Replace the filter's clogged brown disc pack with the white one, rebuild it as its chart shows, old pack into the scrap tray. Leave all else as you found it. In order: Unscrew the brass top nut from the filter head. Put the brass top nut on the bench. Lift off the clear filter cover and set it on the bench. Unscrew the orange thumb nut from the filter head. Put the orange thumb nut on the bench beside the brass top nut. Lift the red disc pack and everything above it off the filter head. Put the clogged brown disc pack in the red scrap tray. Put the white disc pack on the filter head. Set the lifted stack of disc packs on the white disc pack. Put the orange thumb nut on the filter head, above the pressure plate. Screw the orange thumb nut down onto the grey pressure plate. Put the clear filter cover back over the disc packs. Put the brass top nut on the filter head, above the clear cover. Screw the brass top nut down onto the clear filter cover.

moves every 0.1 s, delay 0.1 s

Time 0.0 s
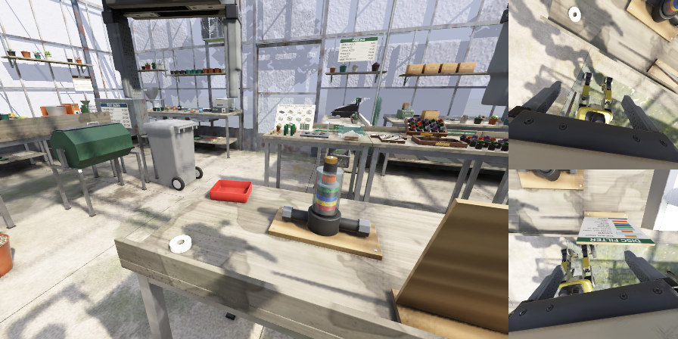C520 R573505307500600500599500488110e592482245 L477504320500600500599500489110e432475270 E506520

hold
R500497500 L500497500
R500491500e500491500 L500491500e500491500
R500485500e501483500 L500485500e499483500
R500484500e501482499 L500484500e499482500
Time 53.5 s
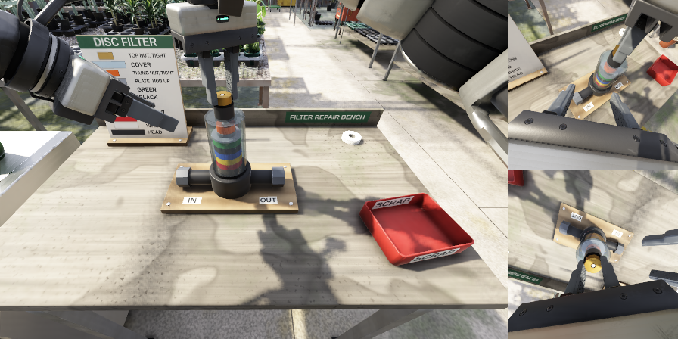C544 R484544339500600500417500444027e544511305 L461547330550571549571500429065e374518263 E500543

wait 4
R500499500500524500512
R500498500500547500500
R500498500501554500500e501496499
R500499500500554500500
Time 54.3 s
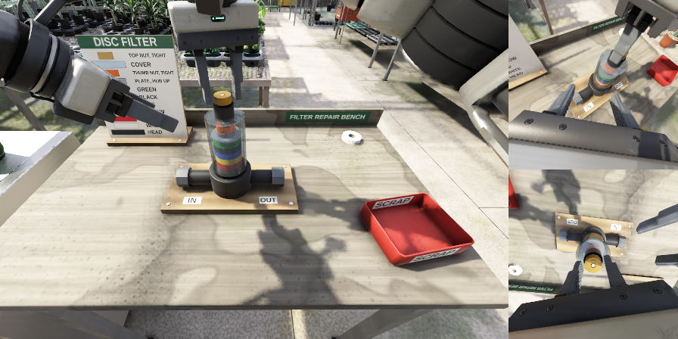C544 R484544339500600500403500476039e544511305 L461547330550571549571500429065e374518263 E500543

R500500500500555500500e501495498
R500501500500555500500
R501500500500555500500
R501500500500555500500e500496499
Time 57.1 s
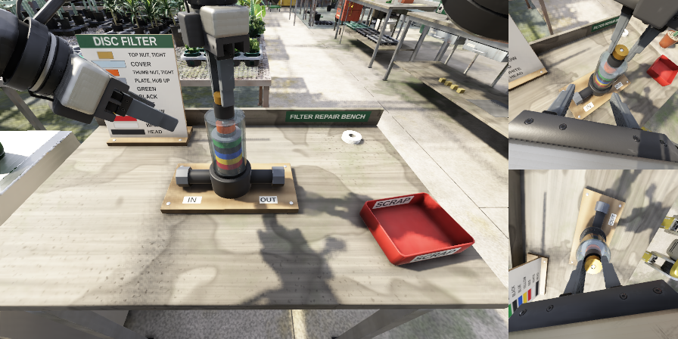C544 R485544339500600500558500418029e544501300 L461546330550571549571500429065e374518263 E500543

R500498499500445500500
R500498499500445500500e500505502
R500498499500445500500
R500498499500445500500
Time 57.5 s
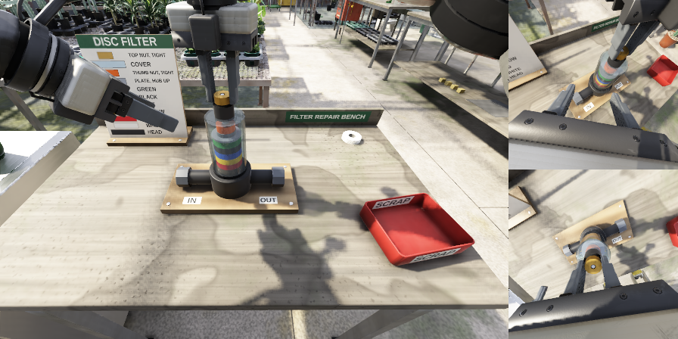C544 R484544339500600500599500489029e544503301 L461547330550571549571500429065e374518263 E500543

R500498499500445500500e500503502
R500498499500445500500
R500497499500445500500
R501497500500445500500e499502501
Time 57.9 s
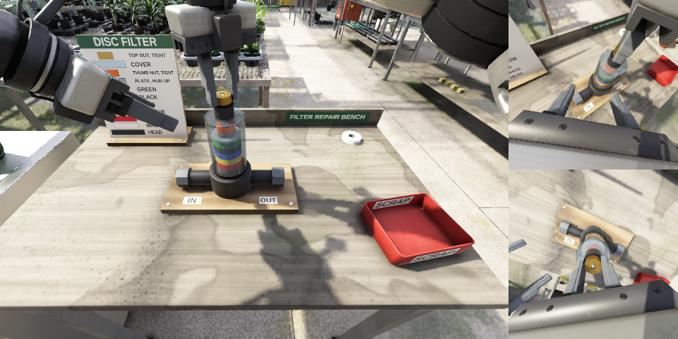C544 R484545339500600500575500566029e544506303 L461547330550571549571500429065e374518263 E500543

R501497500500446500500
R501497500500446500500
R501497500500445500500e499502501
R501496500500445500500
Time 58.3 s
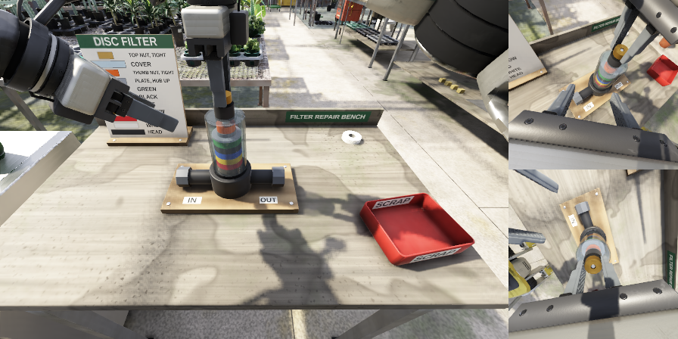C544 R484544339500600500501500600029e544508303 L461547330550571549571500429065e374518263 E500543

R501496500500445500500
R501496500500445500500e500501500
R501496500500446500500e499499500
R501496500500446500500e499500500
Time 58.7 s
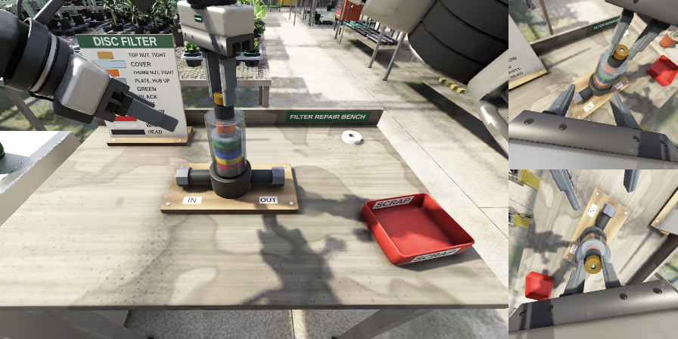C544 R484544339500600500426500567029e544509304 L461547330550571549571500429065e374518263 E500543

R500496500501445500500e499501500
R500495500501445500500e498501500
R500495500500445500500e498501500
R500495500500449500500e499499499
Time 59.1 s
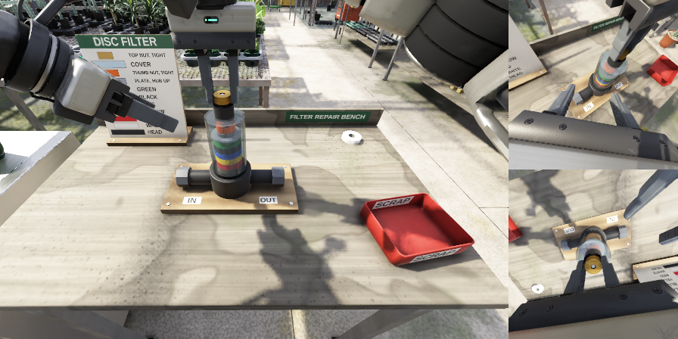C544 R484544339500600500400500491029e544510304 L461547330550571549571500429065e374518263 E500543

R500495500500468501500e499499500
hold
hold
R500495500501500500500
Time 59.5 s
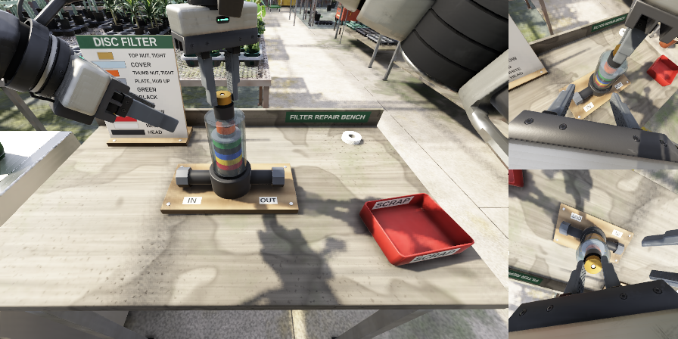C544 R484544339500600499417500445029e544511305 L461547330550571549571500429065e374518263 E500543

hold
hold
R500500499500500500500
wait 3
R500498500500524500510
R500496500500547500500e501488496
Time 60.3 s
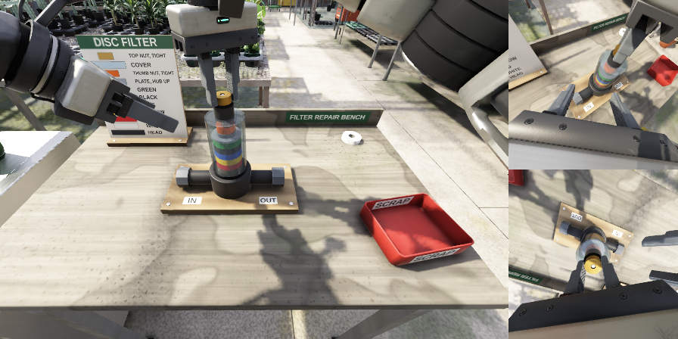C544 R484544339500600500414500448034e544512305 L461547330550571549571500429065e374518263 E500543

R500497500500554500500e501486495
R500500501500555500500
R500501501500555500500
R500500500500555500500e500494498
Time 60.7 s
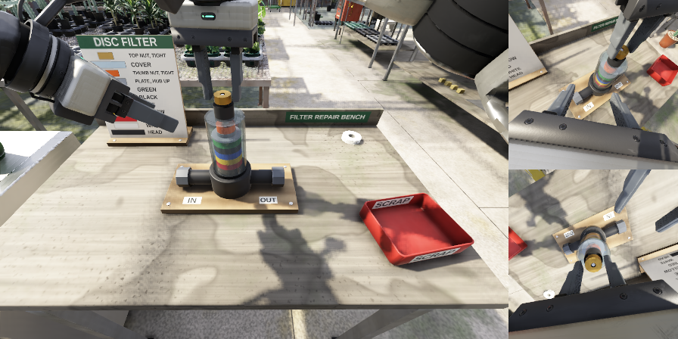C544 R484543339500600500404500528039e544508303 L461547330550571549571500429065e374518263 E500543

R500500499500555500500
R500500500500555500500
R500501500500555500500e500495498
R500501500500554500500
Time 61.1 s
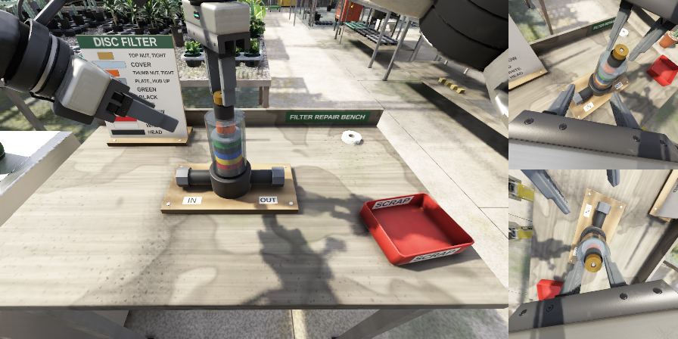C544 R484544339500600500457500590039e544506303 L461547330550571549571500429065e374518263 E500543

R500500500500554500500
R500500500499555500500e499495498
R500500500499555500500
R500500500500555500500e500493497
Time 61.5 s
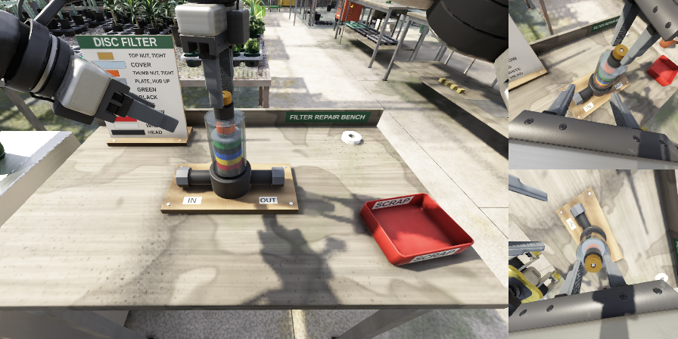C544 R484544339500600500538500593039e544504302 L461547330550571549571500429065e374519263 E500543

R500501500500555500500
R500501500500555500500
R500500500500554500500e499493496
R500500500500554500500
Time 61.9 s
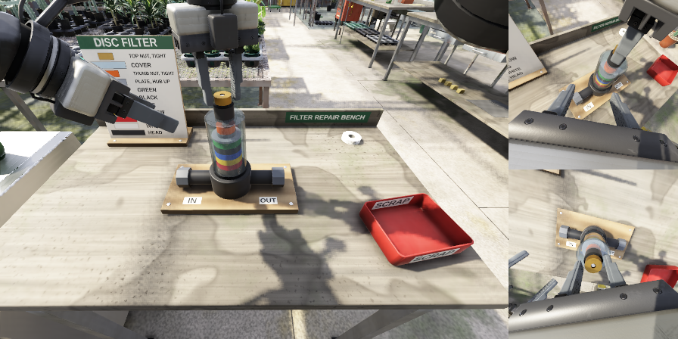C544 R484544339500600500594500534039e544502301 L461547330550571549571500429065e374518263 E500543

R500500500500555500500
R500500500500555500500e498493496
R500500500500555500500
R500500500500555500500
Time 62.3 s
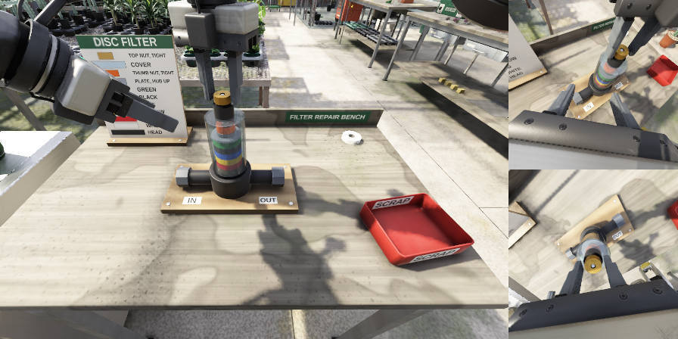C544 R484544339500600500588500453039e544498299 L461547330550571549571500429065e374518263 E500543

R500501500500554500500e498492495
R500501500500554500500
R500500499500555500500
R500500500500547500481e498493495
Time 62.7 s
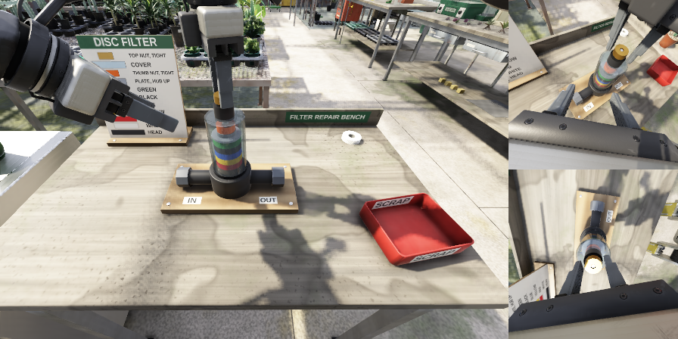C544 R484544339500600500524500403039e543495297 L461547330550571549571500429065e374518263 E500543

R500500500500508500500
R500500500500467500500
R500499500500449500500e502506504
R500499500500445500500
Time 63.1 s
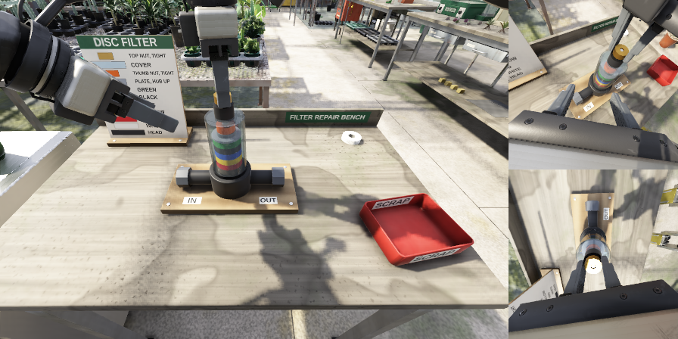C544 R484544339500600500530500405029e542495297 L461547330550571549571500429065e374518263 E500543

R500499500500445500500
R500499500500445500500e502506504
R500499500500445500500
R500498500500445500500
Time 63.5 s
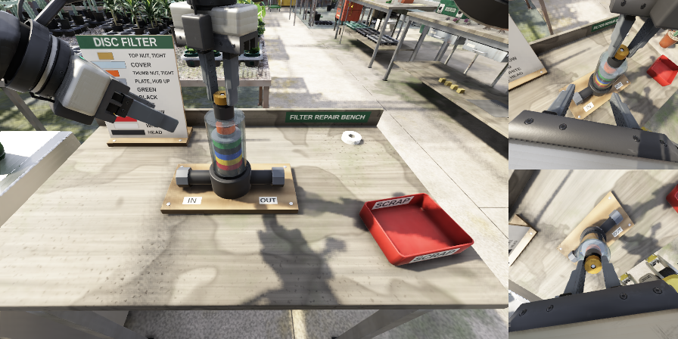C544 R484545339500600500591500459029e543498299 L461547330550571549571500429065e374518263 E500543

R500498500499445500500e500505502
R500498500500446500500
R500498500500446500500
R500498500500445500500e500505502
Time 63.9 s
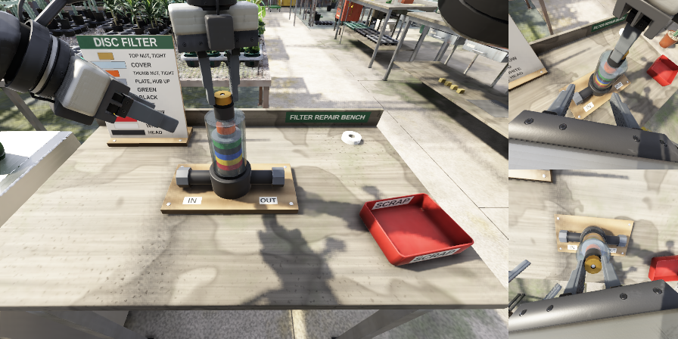C544 R484544339500600500592500539029e544501300 L461547330550571549571500429065e374518263 E500543

R500498500500445500500
R500497500500445500500
R500497500500445500500e501504501
R500497500500445500500
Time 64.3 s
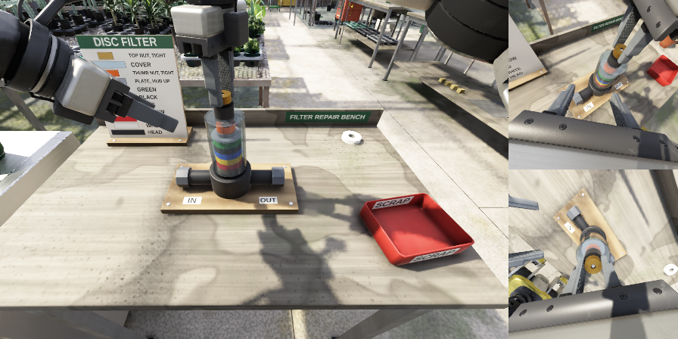C544 R484544339500600500532500595029e544504302 L461547330550571549571500429065e374518263 E500543

R500497500500445500500
R500497500500445500500e500502501
R500496500500445500500
R500496500500446500500
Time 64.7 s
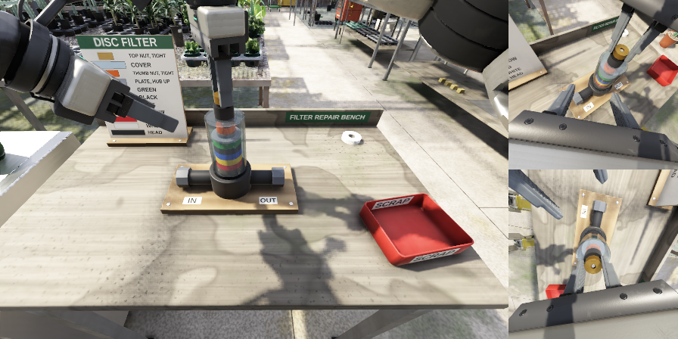C544 R484545339500600500451500587029e544506303 L461547330550571549571500429065e374519263 E500543

R500496500500446500500e500502500
R500497500500445500500e499501500
R500500500500445500500
R500501500500445500500
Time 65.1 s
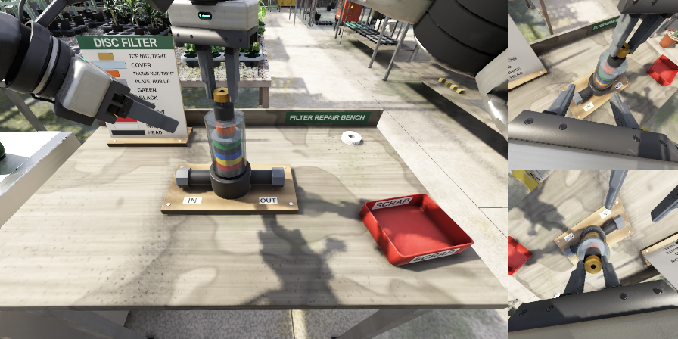C544 R484543340500600501402500522029e544507303 L461547330550571549571500429065e374518263 E500543

R500500499500445500500e500502501
R500500499500449500500
R500499500500468500500
hold
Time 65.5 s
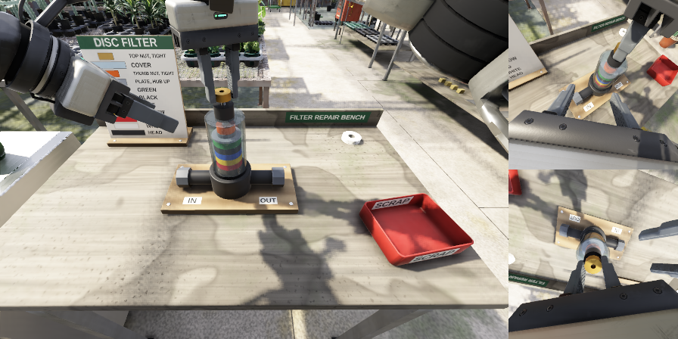C544 R484543339500600500415500448029e544509304 L461547330550571549571500429065e374519263 E500543

hold
R500500500500500500500
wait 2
R501488498500508500500
R504478495500517500500e501485494
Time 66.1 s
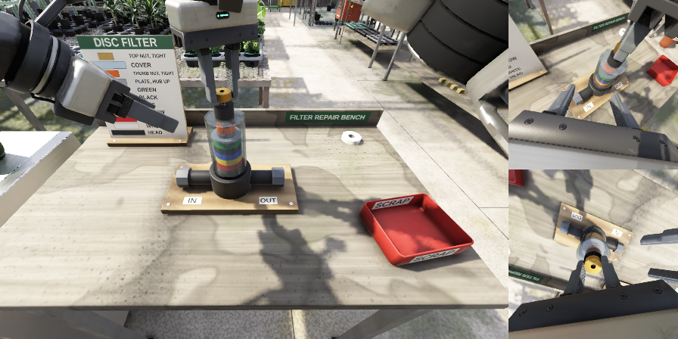C544 R485543339500600500416500446029e544509304 L461547330550571549571500429065e374518263 E500543

R514485484500524500500e520481494
R525499473500528500500e541488497
R531514468499532500500e548498499
R531524467499534500500e548503497 L502500500
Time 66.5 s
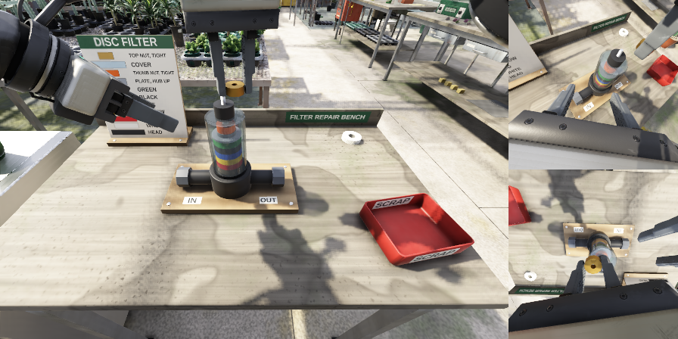C544 R492539331500600501402500481029e553503302 L461547330550571549571500429065e374519263 E500543

R530531467499535500500e544506496 L510499501
R528533468499535500500e540507494 L521497503
R527537470499535500500e535508493 L532497506
R526539472499536500500e532511493 L537499509
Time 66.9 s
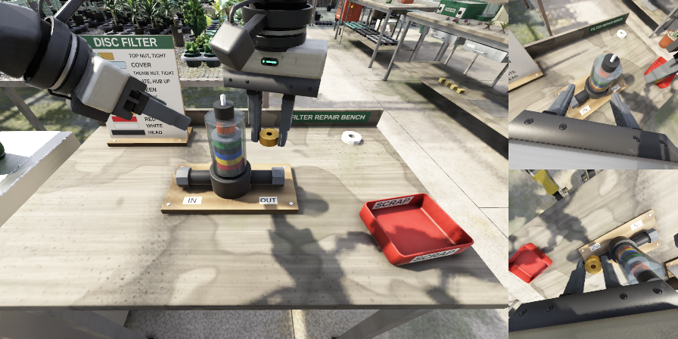C544 R505552317500600501406500534029e573505300 L467546331550571549571500429065e376516267 E500543

R524540475500536500500e528516495 L534502513
R521542477500535500500e523515495 L528504515
R518545479499535500500 L520506515
R517546482499535500500 L516507514
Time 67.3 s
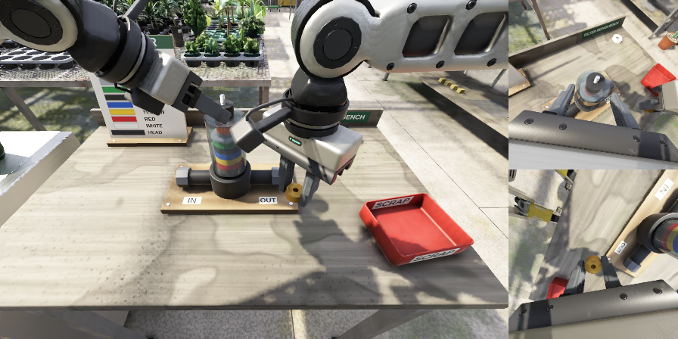C544 R515571306500600501437499578029e585511297 L481547336550571549571500429065e387509280 E500543

R514548485500535500500 L513506514
R510548489500534500500 L511505512500500500463
R505540493500528500500 L506503507
R502530497500521500500e497512504
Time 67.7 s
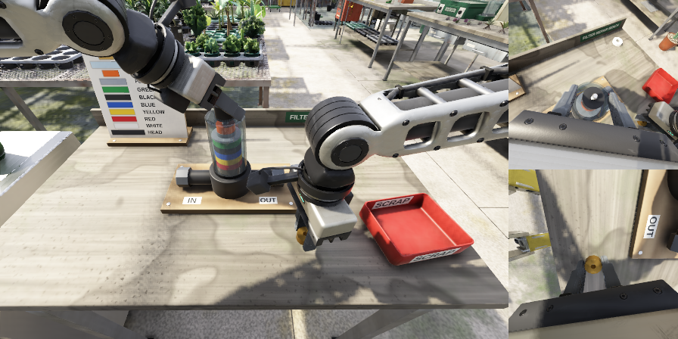C544 R520592300500600500484500599029e590520297 L487549342550571549571500429041e393509286 E500543

R501521499500512500500
R501514500500505500500 L500502499500500500500
R500507500
L500502500500500500490
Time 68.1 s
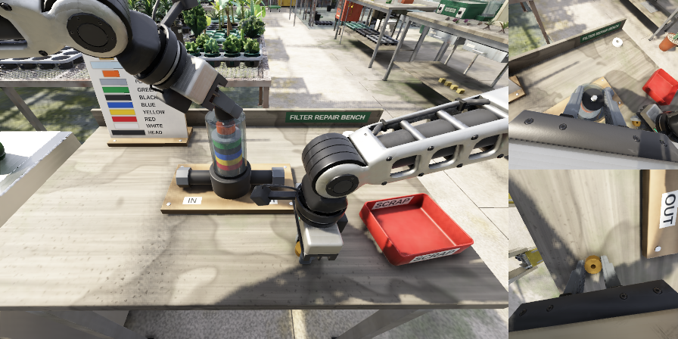C544 R521601299500600500500500600029e590525298 L487549342550571550571500429035e393509286 E500543

hold
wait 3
R500500501500500500528
hold
hold
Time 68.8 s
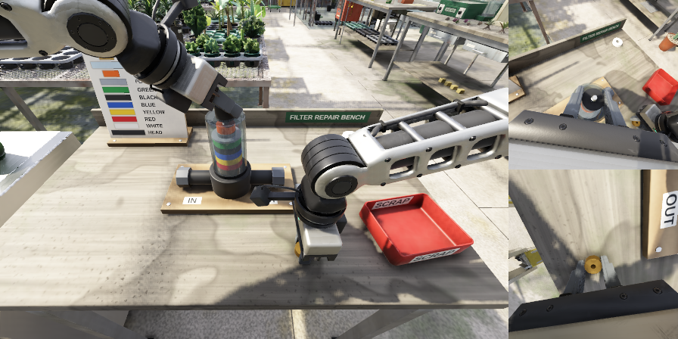C544 R520601299500600500499500600031e590525298 L487549342550571550571500429035e393509286 E500543

hold
L500495500
L500482500
L500467500
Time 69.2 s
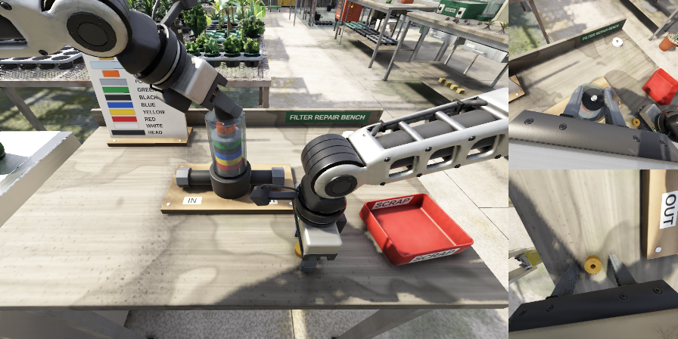C544 R520601299500600500499500600057e590525298 L487549342550571550571500429035e393509286 E500543

L500458499e503484494
R500493500500504500500 L500456500e505483494
R500480500500510500500 L500456500e507484496
R499467501500517500500 L500457500e507485497
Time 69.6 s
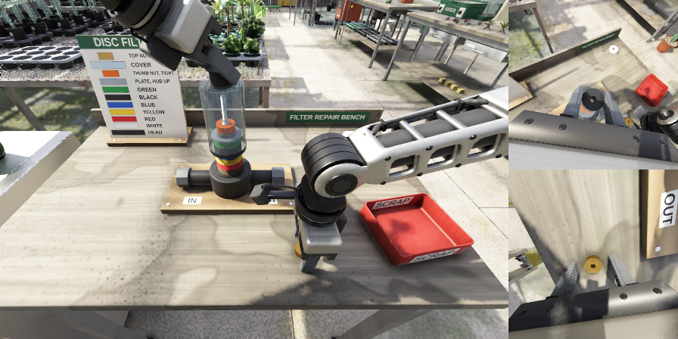C544 R520600299500600500502500600057e590524298 L487532342550571550571500429035e395503284 E500543

R496457504500522500500 L500457500e508485497
R493453508500525500500 L500457500e510486498
R489453512500526500500 L499457500e511486498
R486454516499526500500 L492465499e504490495
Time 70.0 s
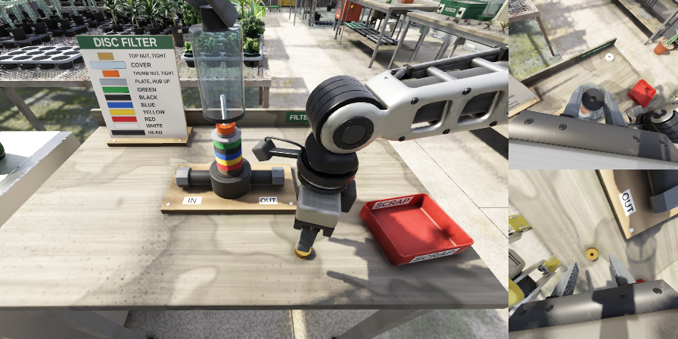C544 R519582301500600501533500594057e590515296 L487513342550571550571500429035e399496283 E500543

R483456518499526500500 L480478497e492498491
R480458521500526499500 L467494496e479509487
R478460523500526499500 L457510495e470519484
R477463525500526500500 L454520494e466525481
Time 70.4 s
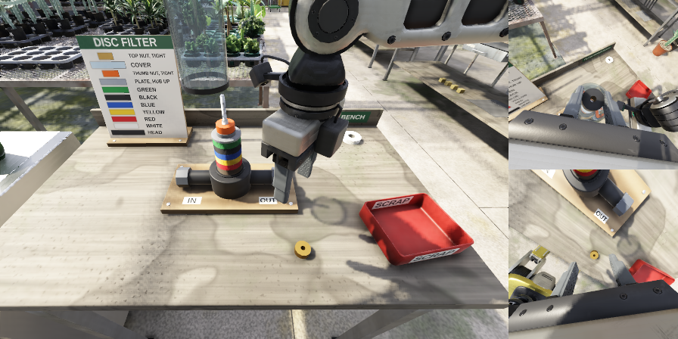C544 R511562309500600500568500574057e582504296 L479503341550571550571500429035e396495279 E500543

R476465527500526500500 L455525494e468526479
R474468528501526500500 L458528495e471527477
R472470530501526500500 L459531495e474528476
R471473532500526500500 L461533495
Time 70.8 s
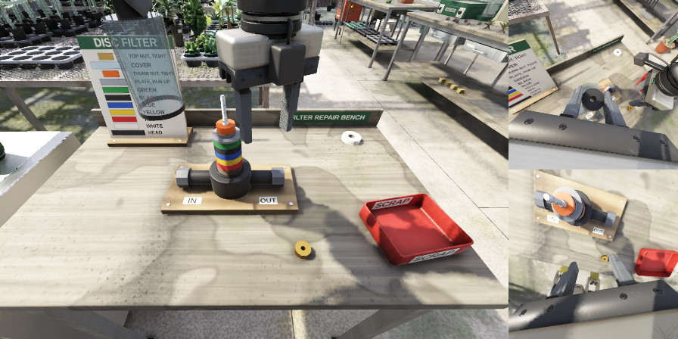C544 R501546321500600500591500541057e568496296 L459514338550571550571500429035e381507270 E500543

R470478534500526500500 L463535495
R473489531501524500500 L465538495
R478505525501521500500 L467539496
R486520517501520500500 L471541496
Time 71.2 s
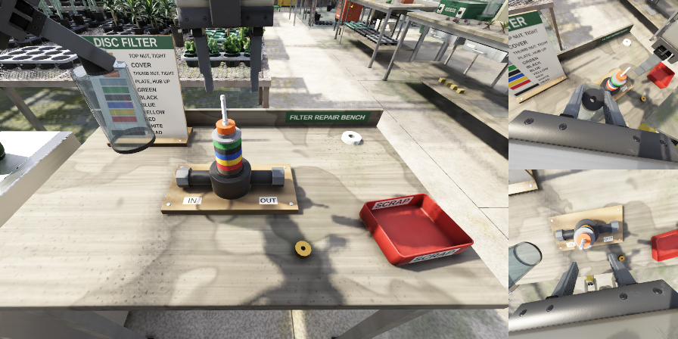C544 R488537335501600499600499503057e548495297 L442530336550571550571500429035e372520259 E500543

R495531508501520501500e499509505 L474543496
R500535502501518501500e507507505 L478545497
R501533500500516500500e506508505 L483546497
R500527500500513500500 L488542498
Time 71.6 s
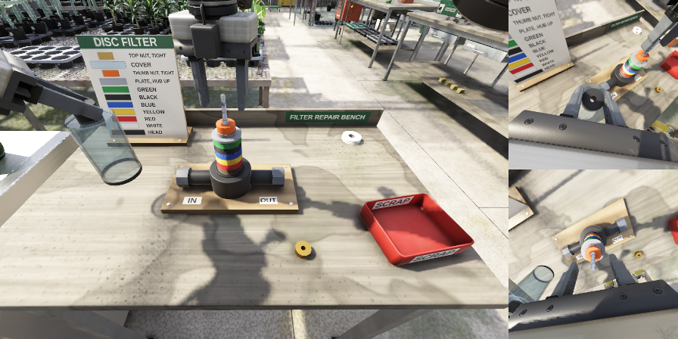C544 R484549339500600500596500473057e544499299 L430549335550571550571500429035e368530248 E500543

R500521500500507500500 L493534499
R501513500500503500500 L498524500
L499516500
R500501500 L500509499
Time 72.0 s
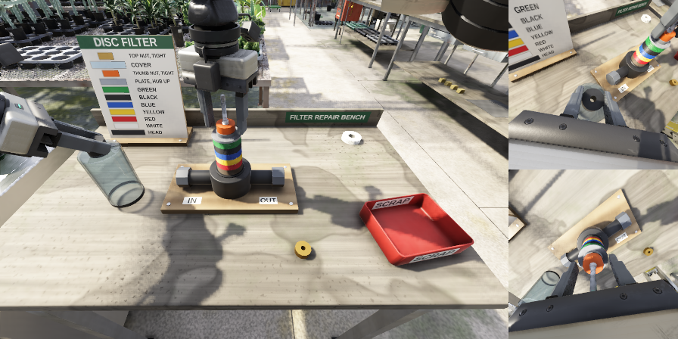C544 R484558339500600499592499461057e545502301 L427564335550571550571500429035e367533243 E500543

L500504499
hold
hold
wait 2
R500500500500500500488
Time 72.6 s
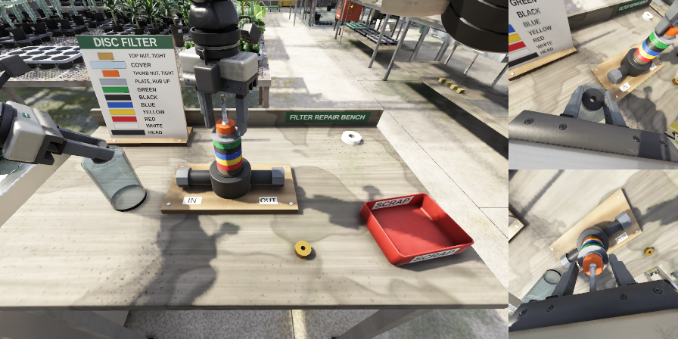C544 R484559339500600499592499461057e545502301 L427567334550571550571500429035e367534243 E500543

hold
hold
hold
R500500501500500500476
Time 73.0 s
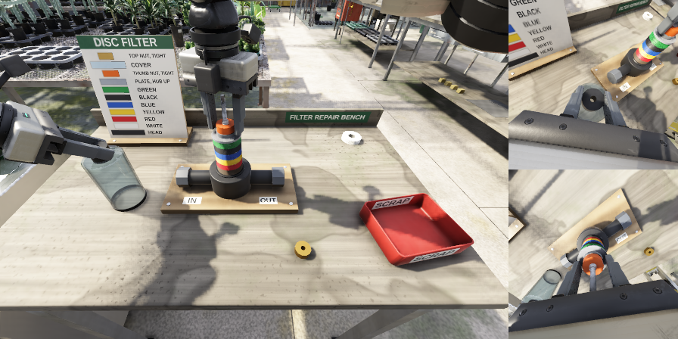C544 R484559339500600499592499461045e545502301 L427567334550571550571500429035e367534243 E500543

hold
hold
hold
R500500500500488500500
R500500500500468500500
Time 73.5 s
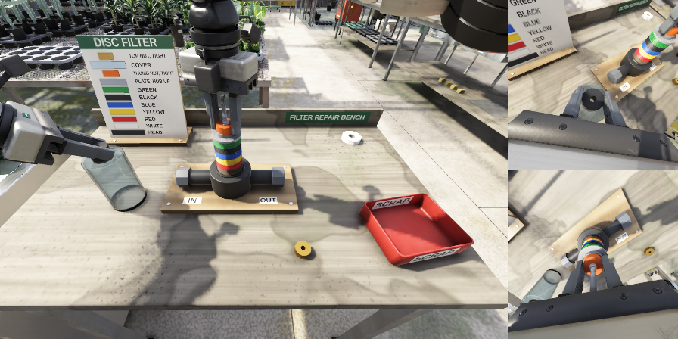C544 R484559339500600499593500463032e545502301 L427567334550571550571500429035e367534243 E500543

R500499500500454500500e502504502
R500499501500450500500
R500499501500450500500
R500499501500450501500e502505502
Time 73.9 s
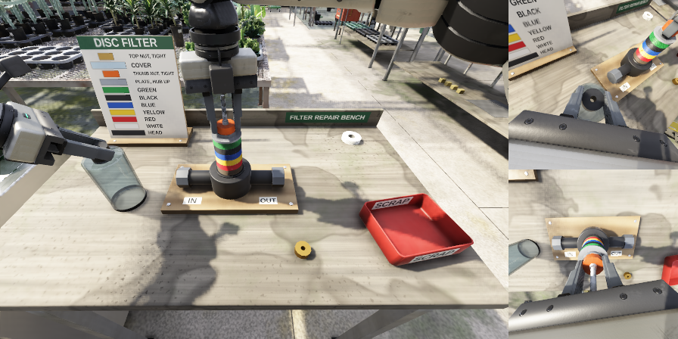C544 R484559339501600500596500529032e546505303 L427567334550571550571500429035e367534243 E500543

R500498500500450501500
R500498500500450501500
R500498500500450501500
R500498500500450501500e501504502
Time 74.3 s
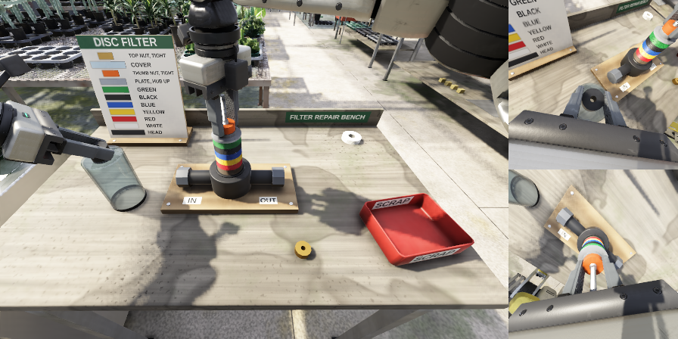C544 R484559339501600500549500587032e547508304 L427567334550571550571500429035e367534243 E500543

R500497500500450501500
R500497500500450501500
R500497500500450500500e500503501
R500497500500450500500
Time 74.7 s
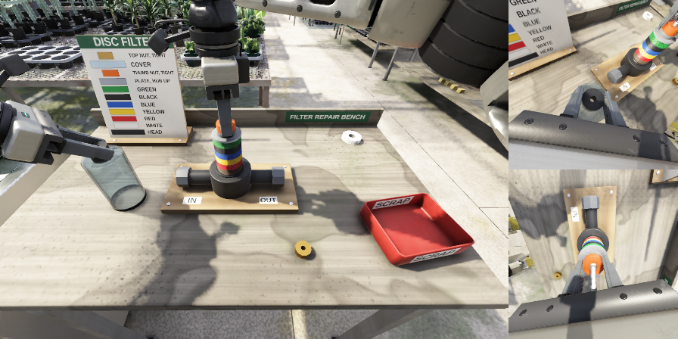C544 R484558339501600501475500597032e547510305 L427567334550571550571500429035e367533243 E500543

R500497500499450500500
R500496500499450500500e501502500
R500496500499449500500
R500496500500449500500
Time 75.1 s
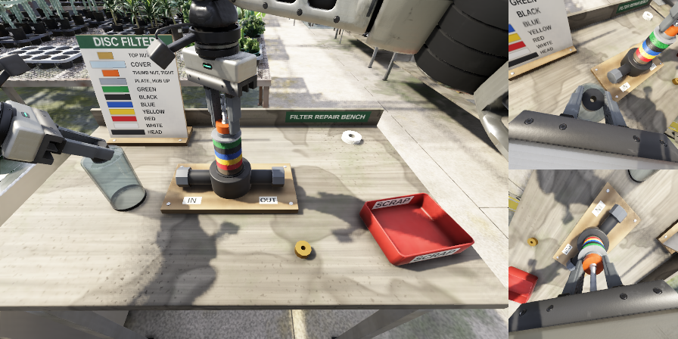C544 R484558339500600501415500552032e548512305 L427567334550571550571500429035e367534243 E500543

R500496500500450500500e499502501
R500495500500450500500e499500500
R500495500500450500500e499501500
R500495500500450500500e499501500
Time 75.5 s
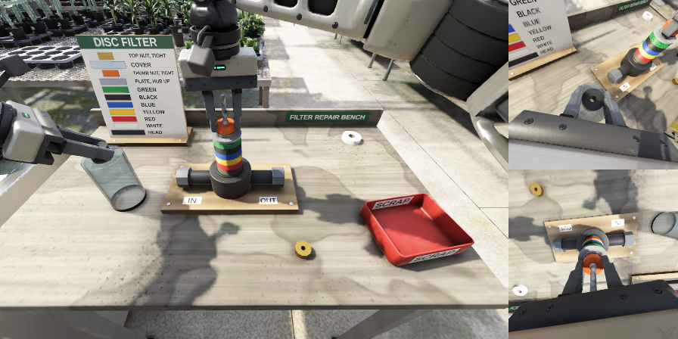C544 R484558339500600500402500478032e548514306 L427567334550571550571500429035e367533243 E500543

R500495500500461500500
R500495500500482500500
hold
hold
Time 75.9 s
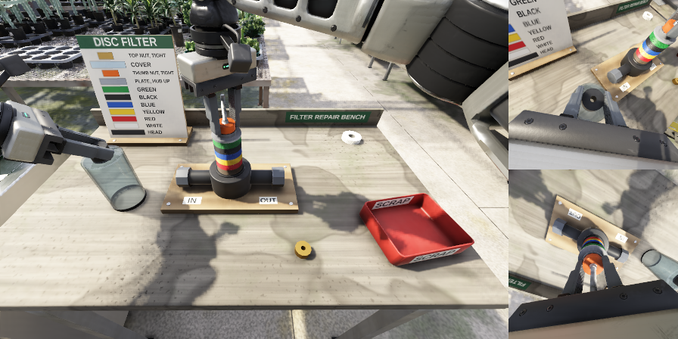C544 R484558339500600500422500438032e548515306 L427567334550571550571500429035e367534243 E500543

R500495500500500500500
hold
hold
R500500500
hold
hold
hold
R500500500500500500500
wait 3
R500498500500524500513 L500501500500500500530
R500496500500547500500
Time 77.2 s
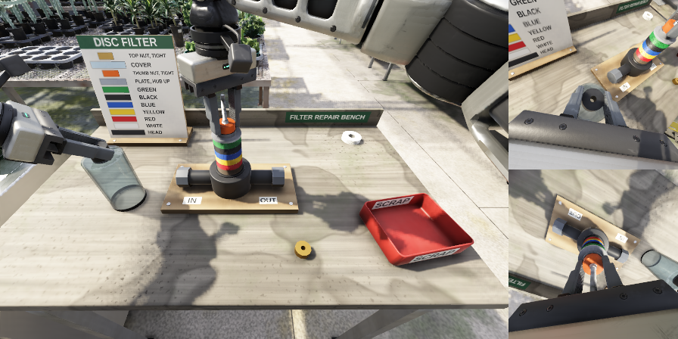C544 R484558339500600500419500442032e548515306 L427567334550571550571500429036e367534243 E500543

R500496500500554500500e499493498
R500499500499554500500e499493498
R500500500500555500500
R500501500500555500500
